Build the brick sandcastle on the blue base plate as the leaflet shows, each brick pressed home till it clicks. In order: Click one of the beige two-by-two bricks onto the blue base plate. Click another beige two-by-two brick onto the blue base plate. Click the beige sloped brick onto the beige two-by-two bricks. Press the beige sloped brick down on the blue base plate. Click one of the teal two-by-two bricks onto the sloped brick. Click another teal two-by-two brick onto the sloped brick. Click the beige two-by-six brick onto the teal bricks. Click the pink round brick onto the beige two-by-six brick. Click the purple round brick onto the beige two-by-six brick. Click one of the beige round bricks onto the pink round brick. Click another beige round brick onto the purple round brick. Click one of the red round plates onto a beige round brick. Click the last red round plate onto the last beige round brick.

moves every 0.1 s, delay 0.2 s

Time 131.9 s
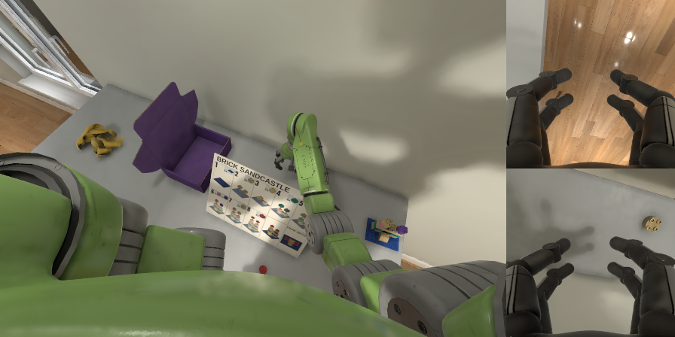C563 R538688347500600500402500521046t519469646i518531647m482530647r482469646e547633270 L376667256500600500482500402046t518531647i518469647m482469647r482531647e449631253

hold
hold
hold
R490499501499499500500
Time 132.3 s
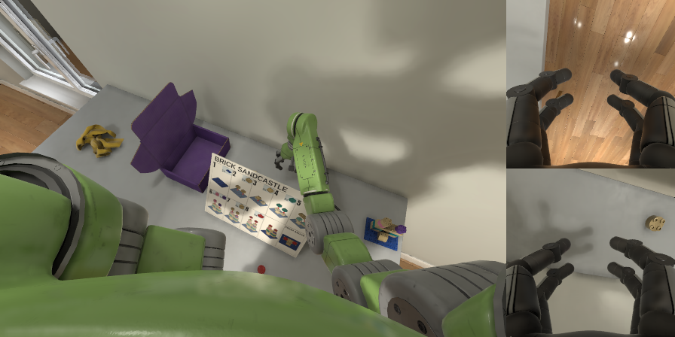C563 R537688347500600500402500521046t519469646i518531647m482530647r482469646e546633270 L375666256500600500482500402046t518531647i518469647m482469647r482531647e447631253

R479499503498498500500
R465501507496495501500
R455503510495491501500
R450509511497486501500
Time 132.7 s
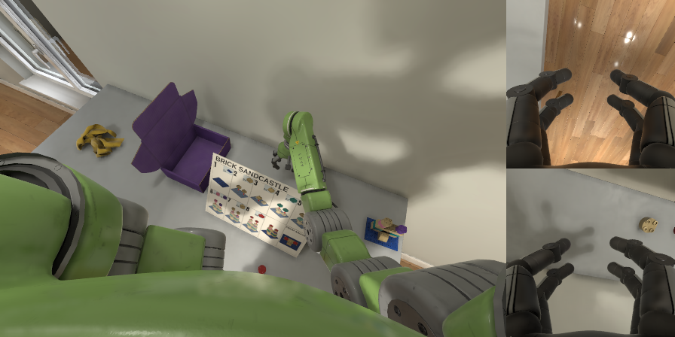C563 R531688348500600498402500519046t519469646i518531647m482530647r482469646e543631275 L375666256500600500482500402046t518531647i518469647m482469647r482531647e447631253

R449514510500483501500
R455518509504485501500
R463520507506488501500
R477519504505493501500
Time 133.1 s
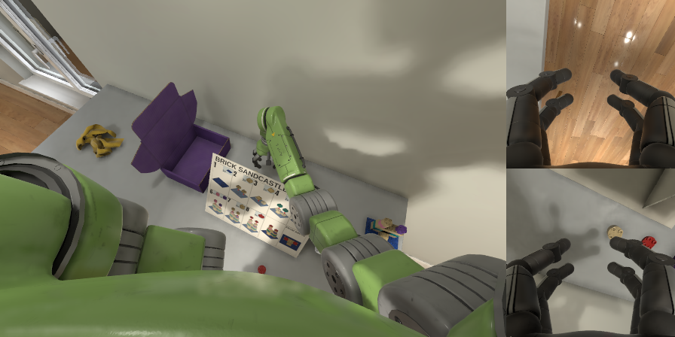C563 R510693353501600494400501498046t519469646i518531647m482530647r482469646e533625283 L375666256500600500482500402046t518531647i518469647m482469647r482531647e448631253

R489515502503496501500
R497508500
hold
R501500499501500501500
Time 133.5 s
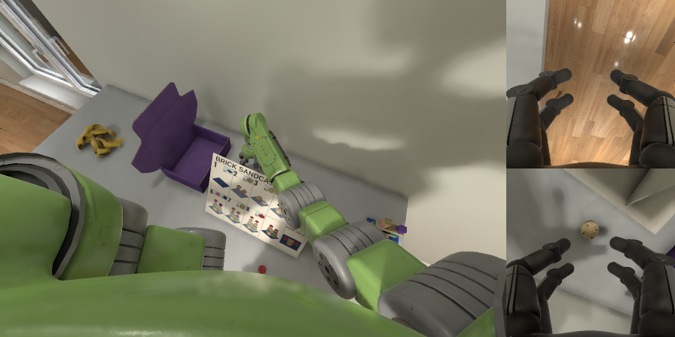C563 R501700355501600499401501488046t519469646i518531647m482530647r482469646e530624285 L376666256500600500482500402046t518531647i518469647m482469647r482531647e448631253

hold
R501501499
R502510500
R503521500
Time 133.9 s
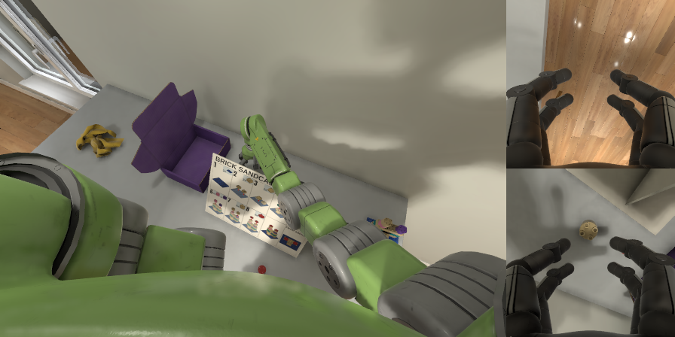C563 R501701355500600500401500488046t519469646i518531647m482530647r482469646e530625285 L376666256500600500482500402046t518531647i518469647m482469647r482531647e448631253

R503528500
R502530500
R501524500501500501500
R500515500
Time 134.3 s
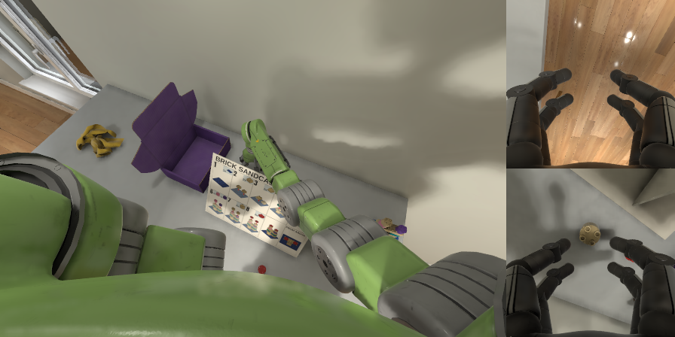C563 R502710356500600499401500488046t519469646i518531647m482530647r482469646e529622289 L376666256500600500482500402046t518531647i518469647m482469647r482531647e448631253

R501507499
hold
hold
Rt500502501i500497500m500497500r500503500
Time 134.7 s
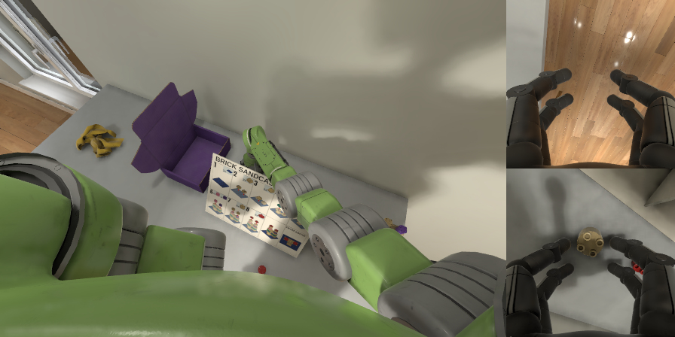C563 R502716356499600500401499488046t519469646i518531647m482530647r482469646e528621290 L376666256500600500482500402046t518531647i518469647m482469647r482531647e448631253

Rt500508501i500491500m500491500r500508500
Rt500511500i500488500m500488500r500512500
Rt500513500i500488500m500488500r500512500
Rt500503500i500498500m500498500r500502500
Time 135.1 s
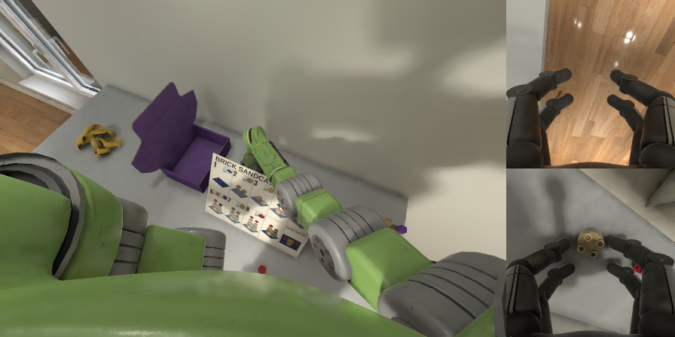C563 R502716356499600500401499488037t519473647i518526647m482526647r482473647e528621290 L376666256500600500482500402046t518531647i518469647m482469647r482531647e448631253

Rt500513495i500481493m500483493r500516494
Rt500524488i500464481m500469482r500531483
Rt500532482i500454471m500460473r500540474
Ri500455472m500473482r500527482
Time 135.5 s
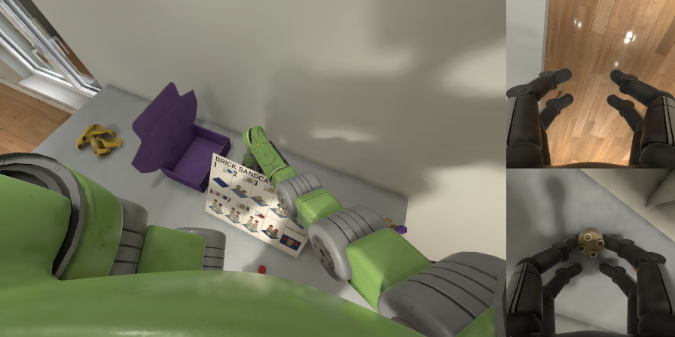C563 R502716356499600500401499488026t519480647i518522647m482512644r482487644e528621290 L376666256500600500482500402046t518531647i518469647m482469647r482531647e448631253

Rt500533483i500453471m500473483r500528483
Rt500532483
hold
hold
hold
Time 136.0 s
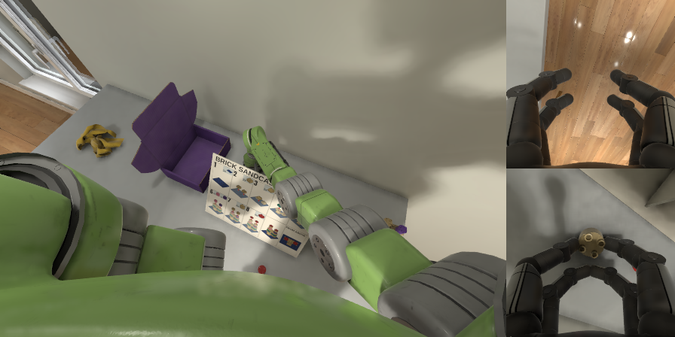C563 R502716356499600500401499488024t519481646i518522646m482504640r482495641e528621290 L376666256500600500482500402046t518531647i518469647m482469647r482531647e448631253

hold
R502499498
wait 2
R500498500
hold
R501497499
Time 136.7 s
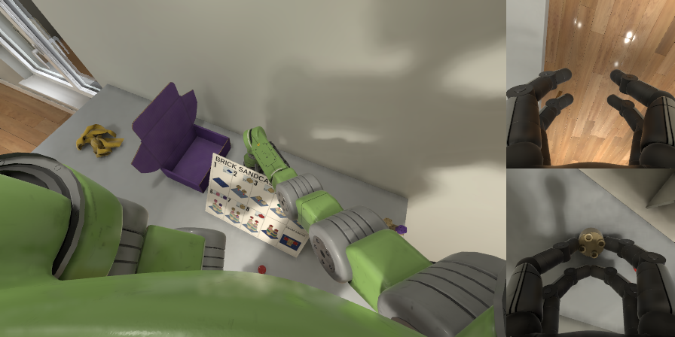C563 R502716356499600500401499488024t519481646i518522646m482504640r482495641e528622290 L376666256500600500482500402046t518531647i518469647m482469647r482531647e448631253

R501488499
R503477498500501500500
R510464496499504500500
R520456493498507500500
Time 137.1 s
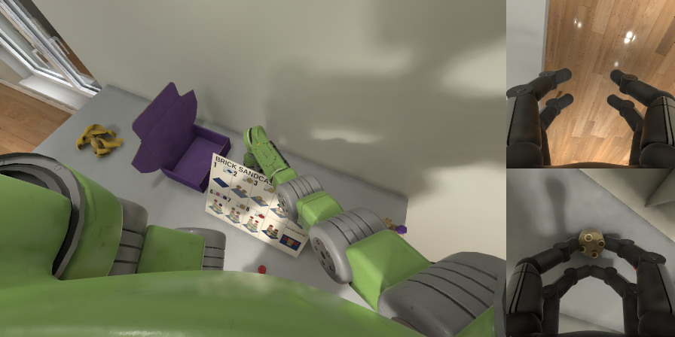C563 R502713356499600500401499488024t519481646i518522646m482504640r482495641e530624287 L376666256500600500482500402046t518531647i518469647m482469647r482531647e448631253

R531456491497509500500
R539462490496510499500
R545468489495512499500
R549472488494514500500
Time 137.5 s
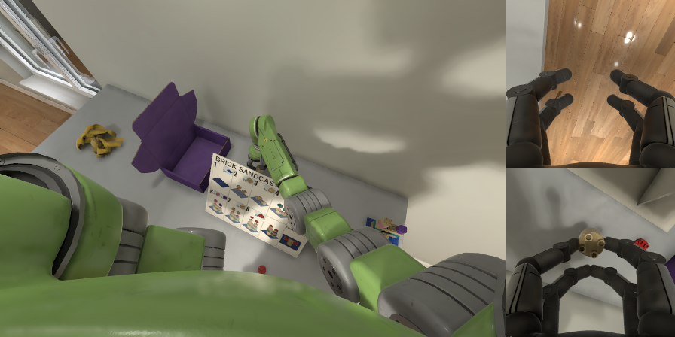C563 R512696353499600499400499499024t519481646i518522646m482504640r482495641e537628280 L376666256500600500482500402046t518531647i518469647m482469647r482531647e448631253

R551476486493517501500
R552479485492518501500
R553482484493520501500
R553484482493521501500
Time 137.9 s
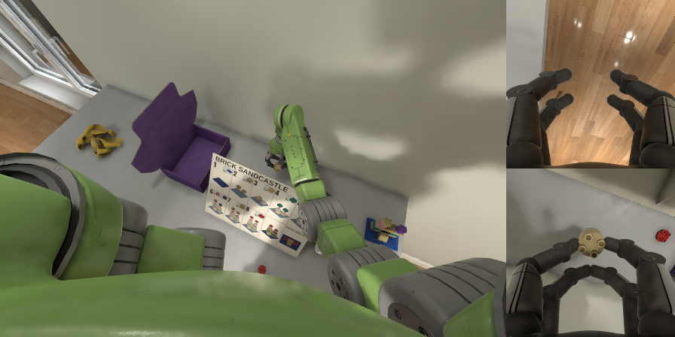C563 R531684348496600491402498521024t519481646i518522646m482504640r482495641e546629277 L375666256500600500482500402046t518531647i518469647m482469647r482531647e447631253

R553486480494523501500
R554488480495523502500
R554490478496523502500
R553492477497523501500
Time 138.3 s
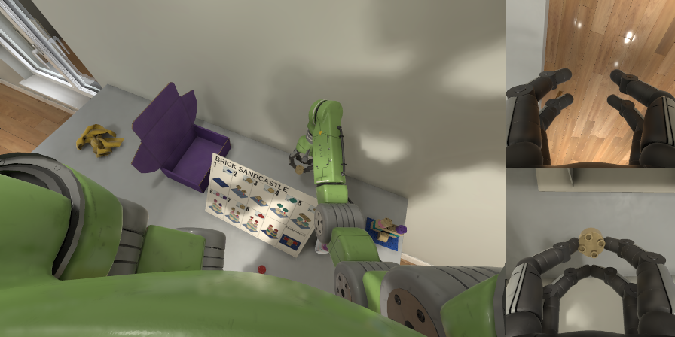C563 R553678340490598486413498550024t519481646i518522646m482504640r482495641e554628273 L375666256500600500482500402046t518531647i518469647m482469647r482531647e447631253

R553494475498523500500
R552495475499522500500
R552496474499521499500
R552496474500520498500
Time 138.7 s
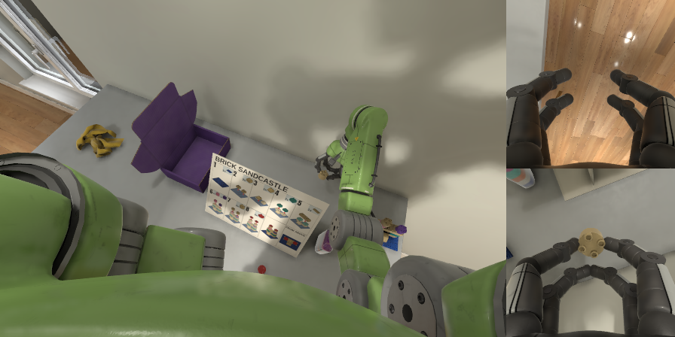C563 R575674331483598488435498576024t519481646i518522646m482504640r482495641e562627266 L375666256500600500482500402046t518531647i518469647m482469647r482531647e447631253

R551497474501517496500
R551498473501515495500
R551500473501514494500
R550501474502512494500
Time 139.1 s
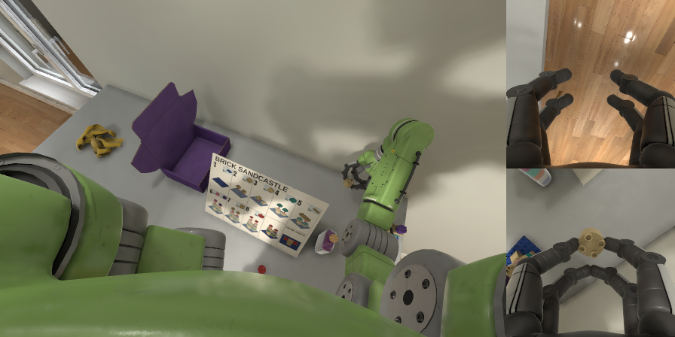C563 R596673320483598494458499591024t519481646i518522646m482504640r482495641e567628260 L375666256500600500482500402046t518531647i518469647m482469647r482531647e447631253

R549505474502509494500
R548508473501508494500
R546511470501507493500
R543513467501505493500
